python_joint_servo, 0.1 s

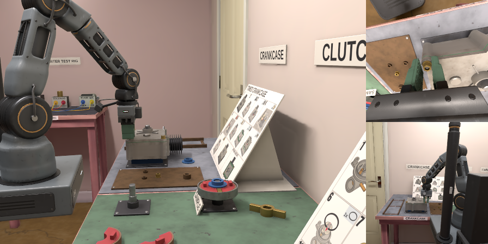R joints -36 9 128 0 43 -136, 335 202 108, 0 0 -100, 13 99 0, 20. Torso joints 507. Base. Camera 315 -974 354, 17 97 -17, 98 -18 -2
arm.servo_j([-0.634, 0.166, 2.231, -0.001, 0.750, -2.373])
arm.gripper.move(0.020)
torso.move(0.507)
base.move(0.000, 0.000, 0.000)

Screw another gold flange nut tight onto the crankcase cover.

arm.servo_j([-0.634, 0.166, 2.231, -0.001, 0.749, -2.386])
arm.gripper.move(0.007)
